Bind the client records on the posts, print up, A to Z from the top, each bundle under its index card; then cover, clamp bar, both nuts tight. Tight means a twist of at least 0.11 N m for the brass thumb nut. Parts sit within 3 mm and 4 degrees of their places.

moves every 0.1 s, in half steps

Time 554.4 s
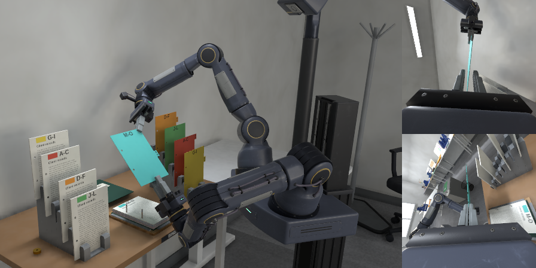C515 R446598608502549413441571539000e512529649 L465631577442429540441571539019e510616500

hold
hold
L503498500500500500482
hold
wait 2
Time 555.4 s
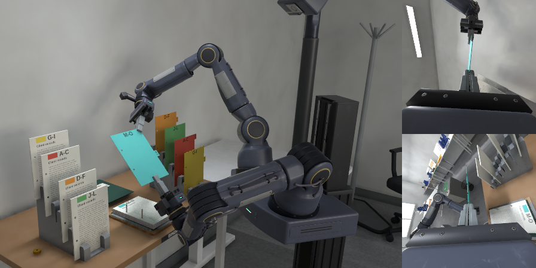C515 R446598608502549413442571539000e512529649 L464630577441429540441571539000e510616500

hold
hold
hold
hold
R502496504 L504502498
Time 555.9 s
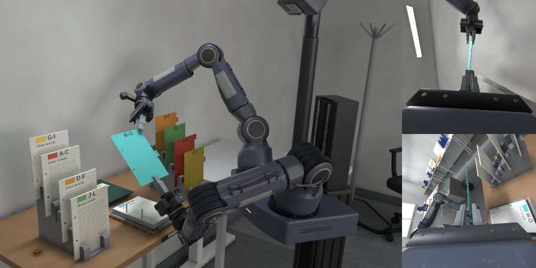C515 R446598608502550413442571539014e512529649 L464630577441429540441571539000e510616500

R503478537500500503500 L513516495498500496500
R504466567504500505500 L523532495493500490500
R513488551512500514500 L523538506487500481500
R521524512523498523500 L513536516483500473500
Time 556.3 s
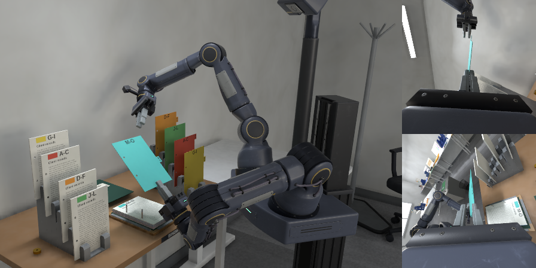C515 R446594618499553415439567542014e515527651 L467636578436436543447577535000e511617498

R524544490527496527500 L509536521480500469500
R524546487527498527500 L508534523478500469500
R523546489527498527500 L510536527478500469500
R525546489527498527500 L511540530479500468500
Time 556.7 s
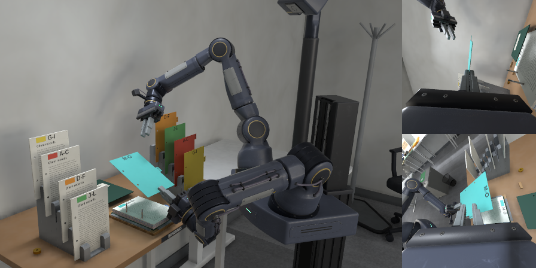C515 R451605616489568427426543552014e524523651 L469644583424461551467592521000e511612497

R523544489527498527500 L512544531479500468500
R523542489527496527500 L516546533480502469500e489482519
R523544489527496527500 L520554541479502468500
R521542491525498527500 L522560545479500470500
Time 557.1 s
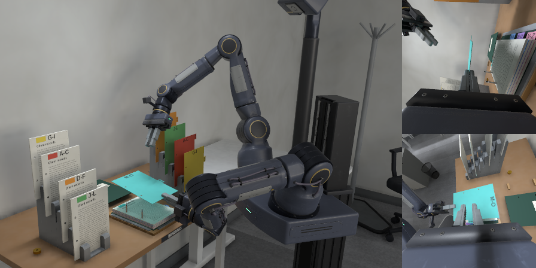C515 R455615613475577442419516556014e531520651 L471655591418489556491599506000e509609501

R516532492521498522500 L519552538483500476500
R512522494514500515500 L516538526487500484500
R508510496507500507500 L509518511494500491500
R506502499503500502500 L505506503
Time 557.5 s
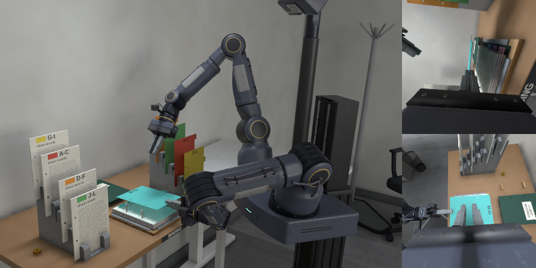C515 R458620612466580450417500556014e534519651 L474663597417505556504600497000e507610506

R503498500 L502500501500500500500
L501498498
hold
hold
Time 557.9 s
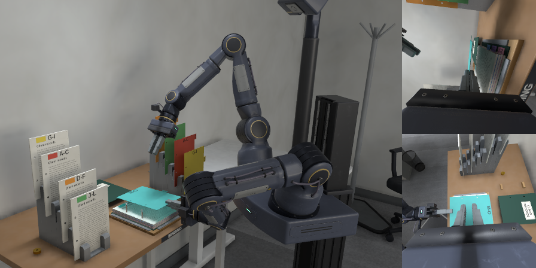C515 R458620612466580450417500556014e534519651 L474663597417505556504600497000e507610506

hold
L501498498
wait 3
R489502475499500502504 L497498493
R476504448496500502500 L494498488
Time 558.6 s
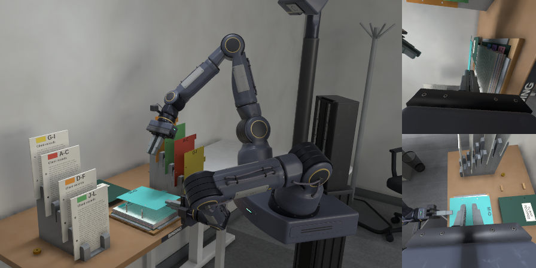C515 R456621609466579450417500556014e533519651 L474663596417505556504600497000e507610506

R463508422496500502500 L490498486
R456506410495500504500 L490498486500498500500
R452508405492500504500 L494500488
R451508404492500504500 L497500490
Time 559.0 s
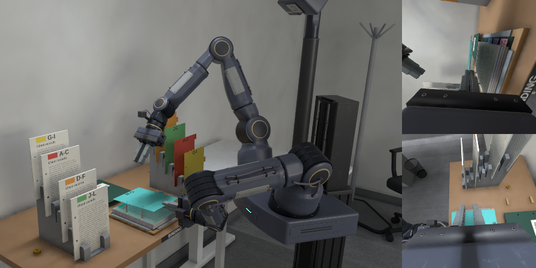C515 R446623590464576446417501556018e520522644 L471664593417505555505600497000e507609504

R451508404494500505500 L499502494
R453506400494500505500 L500502497
R450506401492500504500 L501506498
R453506408492502504500 L503508500
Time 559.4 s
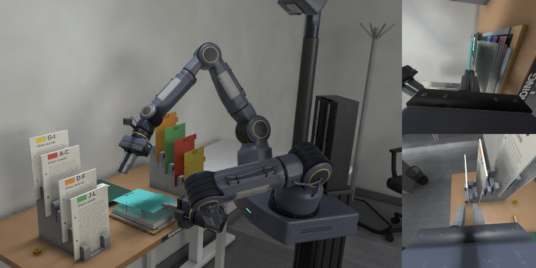C515 R435625569463573442417501556018e508528634 L471665593417505555505600497000e507609504

R463506424 L503508500
R476502448498500503500 L503508500
R489498475498500503500 L503506500
L502504501
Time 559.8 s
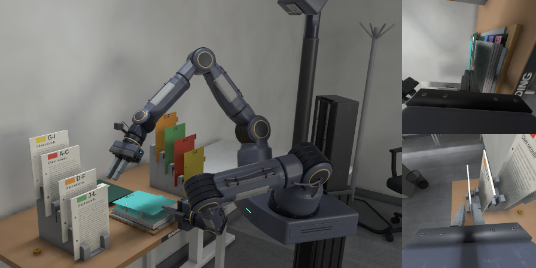C515 R430626559461571441417501556018e502532626 L471667593417505555504600497000e507611504

hold
hold
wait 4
L502500501
hold
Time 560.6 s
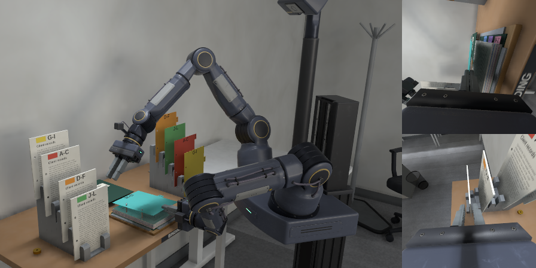C515 R430626559461571441417501556018e502532627 L471667593417505555505600497000e507611504

hold
hold
R496508492 L503504500
R492518484 L503510500
R487528476 L501516498
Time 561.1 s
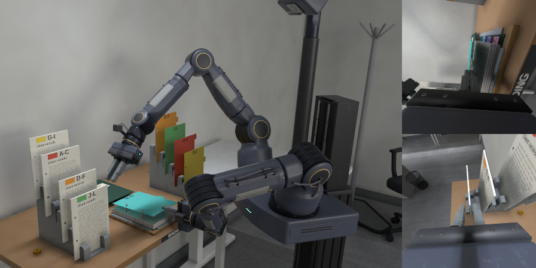C515 R429628558461571441417501556018e500534626 L471668593417505555505600497000e508612505

R487530474 L501518498
R489526477 L503516500
R493516485 L502512501
R497508493
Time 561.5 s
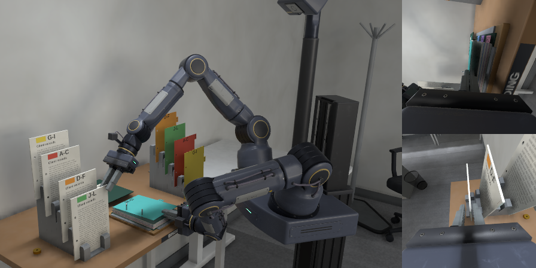C515 R426633553461571441417501556018e495539622 L471672593417505555505600497000e508615506

hold
hold
R503498500500500500482 L503498500500500500514
L503498500500500500507
hold
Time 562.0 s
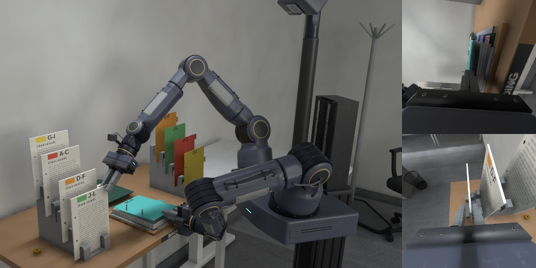C515 R426634553461571441417501556018e495539622 L471672593417506555505600497000e508615506

hold
hold
hold
R503496500 L503498500
R502482501 L511498498
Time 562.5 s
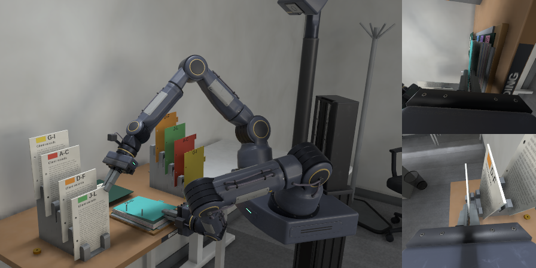C515 R426634553461571441417501556003e495539622 L471672593417505555505600497004e508615506

R505464503 L521498498
R516446519 L534496497500500503500
R531442539 L541490495502500504500e508516489
R545450561 L529474494508500513500
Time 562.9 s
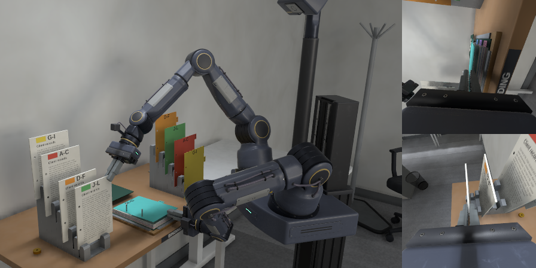C515 R429624557461571441417501556003e503532624 L477671592417504555503600498004e509617504

R556460577 L513460492515500523514
R558466583 L504452491519500528500
R559466586 L501448488521500530500
R559466586 L498448486519500528500
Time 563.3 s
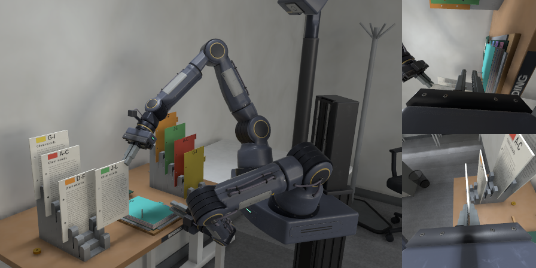C515 R439617572461571441417501556003e516523638 L479663590418485555487599508014e510620503

R557466585498500496500 L496448482519500528500
R543466575490500486500 L492450477521500530500
R525468565483498476500 L488452472521502530500
R507472552479500470500 L483450466519502528500
